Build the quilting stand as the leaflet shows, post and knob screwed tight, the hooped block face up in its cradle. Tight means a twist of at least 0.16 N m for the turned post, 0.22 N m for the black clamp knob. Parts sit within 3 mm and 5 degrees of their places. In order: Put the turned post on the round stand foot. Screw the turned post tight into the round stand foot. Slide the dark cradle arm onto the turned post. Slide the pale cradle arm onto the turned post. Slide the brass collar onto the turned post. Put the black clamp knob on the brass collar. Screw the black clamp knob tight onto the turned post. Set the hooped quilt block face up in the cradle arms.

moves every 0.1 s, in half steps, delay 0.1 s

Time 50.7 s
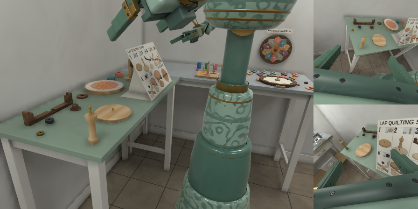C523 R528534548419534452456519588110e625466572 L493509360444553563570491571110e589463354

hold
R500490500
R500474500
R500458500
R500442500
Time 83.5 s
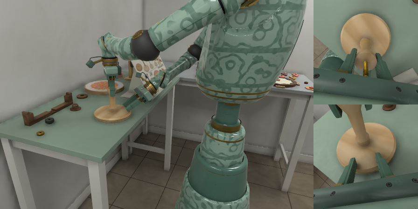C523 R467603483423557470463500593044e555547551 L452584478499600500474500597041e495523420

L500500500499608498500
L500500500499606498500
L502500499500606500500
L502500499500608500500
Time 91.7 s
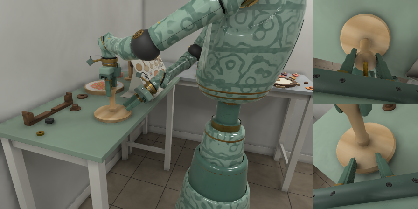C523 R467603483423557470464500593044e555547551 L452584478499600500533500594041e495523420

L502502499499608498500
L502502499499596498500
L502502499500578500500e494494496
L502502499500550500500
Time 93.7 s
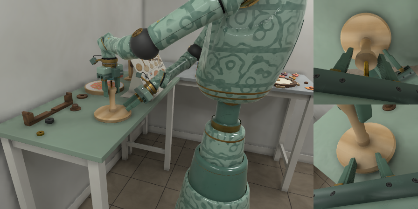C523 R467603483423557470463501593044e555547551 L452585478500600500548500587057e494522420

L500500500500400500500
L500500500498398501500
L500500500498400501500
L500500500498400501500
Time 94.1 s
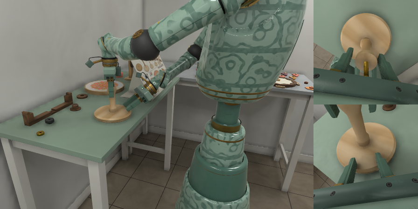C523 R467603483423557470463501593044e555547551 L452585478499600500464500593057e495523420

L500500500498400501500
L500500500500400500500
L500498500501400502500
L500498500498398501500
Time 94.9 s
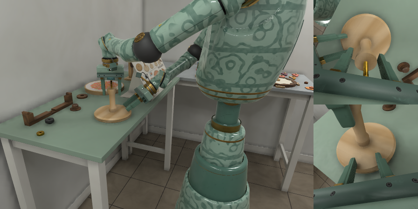C523 R467603483423557470463501593044e555547551 L452585478499600500403499476057e496525421

L500500500500398500500
L500500500500398500500
L498500501500398500500
L500500500500400500500
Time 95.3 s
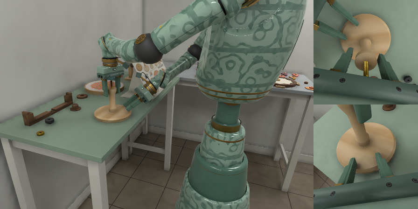C523 R467603483423557470463501593044e555547551 L452585478499600499447499415057e497526422

L500500500498400501500
L500500500498400501500
L500500500500400500500
L500500500501398502500
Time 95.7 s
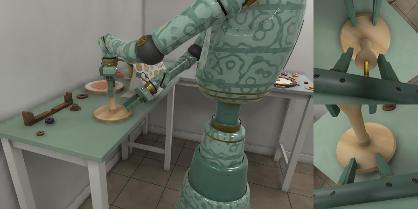C523 R467603483423557470463501593044e555547551 L452585478500600498521499402057e498527423

L500500500499398503500
L500500500498402501500
L501498502500418500500e501500502
L500498500500438500500
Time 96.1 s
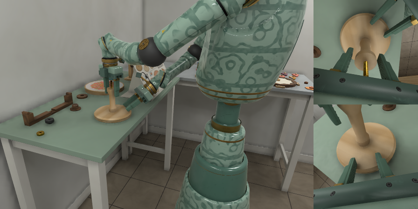C523 R467603483423557470463501593044e555547551 L452585478500600499583499444057e500529424

L499500498500464500500
hold
hold
hold
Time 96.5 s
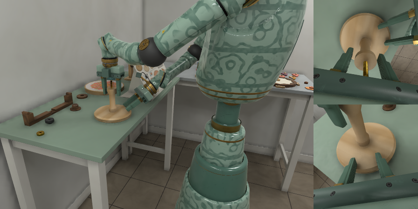C523 R467603483423557470463501593044e555547551 L452585478500600499596500471057e500529424

L498500501500500500460
L498500501500500500460
L500498500500500500460
L500498500500500500490
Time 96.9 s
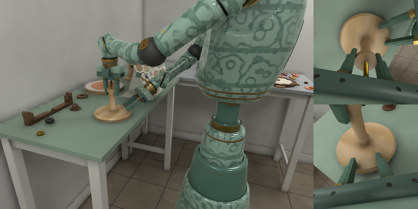C523 R467603483423557470463500593044e555547551 L452585478500600499596500471041e500529424

L500498500500514500490
L500498500500540500490
L500498500502570499500
L500498500502592499500
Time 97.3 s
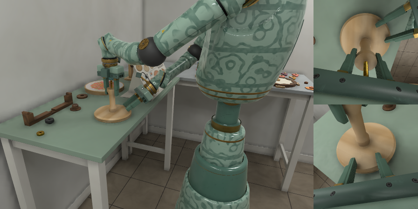C523 R467603483423557470463501593044e555547551 L452585478500600499587500451041e499529424

L500498500502602499500
L500498500502608499500
L500498500501608497500
L500498500501608497500
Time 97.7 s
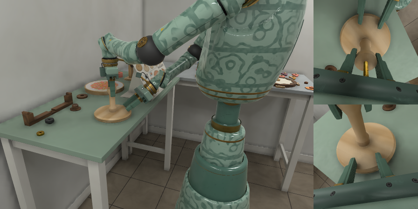C523 R467603483423557470463501593044e555547551 L452585478499600499528499404041e498528423

L500498500503608497500
L500500500503608497500
L500500500504596498500
L500498500504578498500
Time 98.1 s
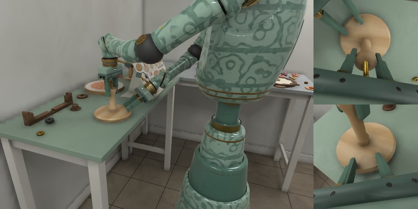C523 R467603483423557470464500593044e555547551 L452585478500600498449498414041e497526422

L500498500503564497500
L501498502503556497500
L501498502503550497500
L500498500503544497500
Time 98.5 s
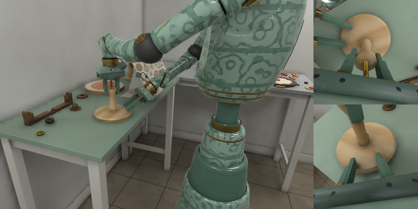C523 R467603483423557470463500593044e555547551 L452585478499600498416498446041e497526422

L500498500503540497500
L500498500501536497500
L502498499501526497500
L502498499
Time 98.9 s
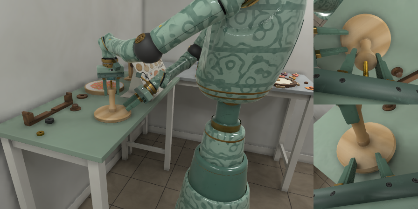C523 R467603483423557470463500593044e555547551 L452585478499600499404499471041e497526422

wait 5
L502496499
hold
hold
L502496499501508497500
L502496499501512497500
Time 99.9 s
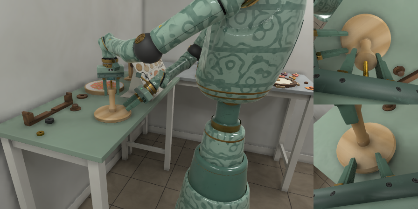C523 R467603483423557470463501593044e555547551 L452585478499600499403499474041e497526421

L502496499501512497500
L500496500501510497500
L500496500499510498500
L502496499499508498500
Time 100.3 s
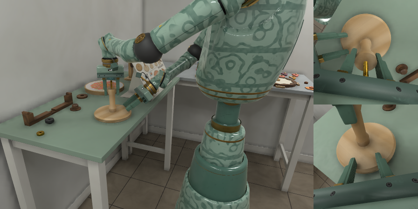C523 R467603483423557470463501593044e555547551 L452585478499600499402499481041e496526421

L502496499499508498500
L502496499499508498500
L502496499501506497500
L502496499501506497500
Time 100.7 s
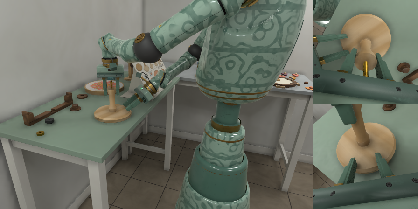C523 R467603483423557470463501593044e555547551 L452585478499600499401499486041e496525421

hold
hold
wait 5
L502494499499502498523
hold
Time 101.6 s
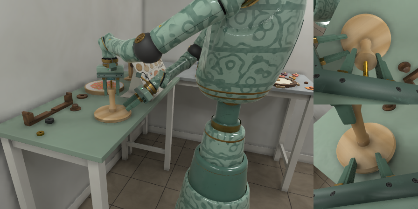C523 R467603483423557470463501593044e555547551 L452585478499600499401499487041e496525421

hold
L500502500
R509504507 L500494500
R522498515 L500482500
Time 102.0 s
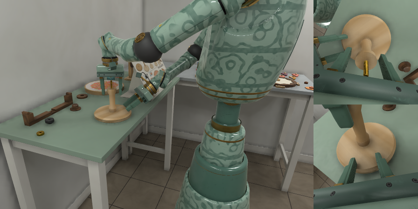C523 R467603483423557470463500593044e555547551 L452584478500600499401500488064e496525421

R536484524500496500500 L500464500e487484490
R550466531497492503500 L502448499
R563450534494486507500 L498432501
R570436537491478510500 L491420504
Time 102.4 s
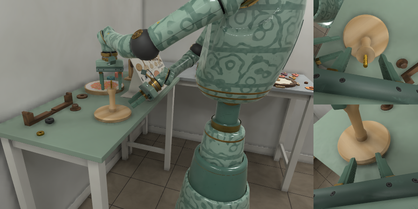C523 R474599488424556467461501592044e560546559 L452577478500600499401499488064e494522419

R573430538488472514500 L476420506499500498500
R575432538487470514500 L458428509
R577436539485470515500 L451438512
R580440540484470518500 L455448511
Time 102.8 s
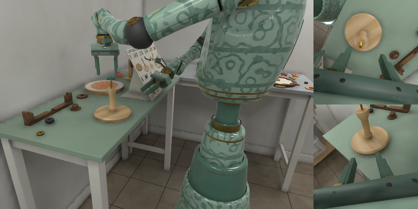C523 R490585496427546449444503583044e572536579 L447560479500600499401500488064e489513422

R585444540485470520500 L465460509
R586448539485468520500 L475472507
R581452537486470517500 L484482503
R573458534487474516500e576470509
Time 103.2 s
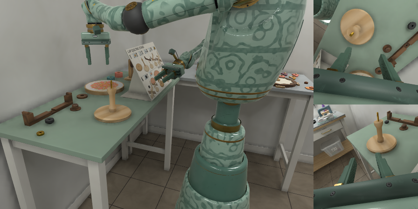C523 R508573505436530429427504568044e593527588 L439551481501600499401501488064e487504430

R557466526488478514500
R538476518491484510500
R524486511494492507500
hold
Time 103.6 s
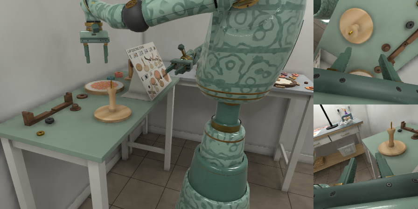C523 R521566511446519418417501555044e605521591 L438550482501600499401501488064e487503430

hold
hold
hold
hold
L500500500
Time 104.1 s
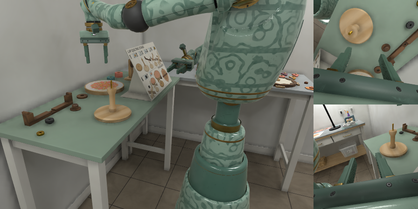C523 R522565512446517417416501554044e606521590 L438550482501600499401500488064e487503430

L500502500
hold
hold
hold
B501500499
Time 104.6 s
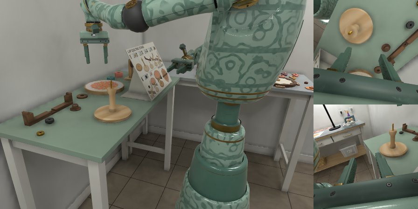C523 R522565512446517417416501554044e606521590 L438551482501600499401501488064e487503430

B504501496
R500502500 B507502491
B511502485
B515503481
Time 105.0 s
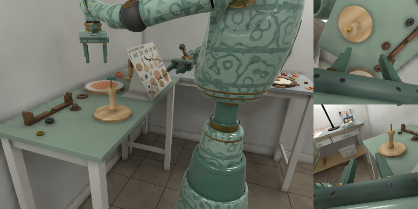C523 R521565513445517418417501556044e606521590 L436551484501600499400500490064e485503432

L500500500 B519504477
B522504473
B524504469
B526504467
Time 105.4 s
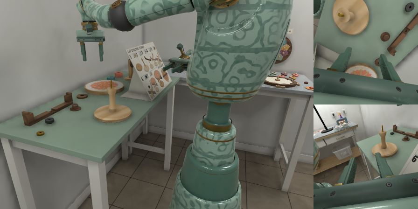C523 R516565518439517423422501562044e607521588 L429551496500600499400500498064e475503439

B528505465
B529505463
B530505463
B530506463
